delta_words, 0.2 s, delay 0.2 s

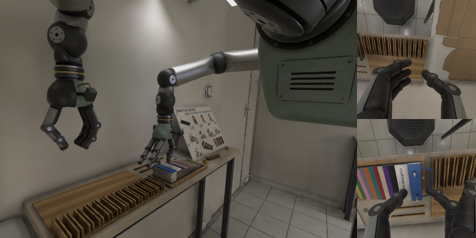R -47 260 674, 1 100 -5, -63 -3 -78, 38, tips 0 -29 145, 23 101 131, 0 27 147, -23 99 133. L -249 126 416, 1 100 0, -63 0 -78, 21, tips 0 20 144, 23 -19 147, 0 -19 147, -23 -18 146. Base. Camera 1166, 1 14 99, 100 -5 0

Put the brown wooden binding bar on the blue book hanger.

R up 20 tipaway 0 close 1t500500500i500503497m500500500r500501498 L right 0 open 1t500500500i500500500m500500500r500500500 B500500500
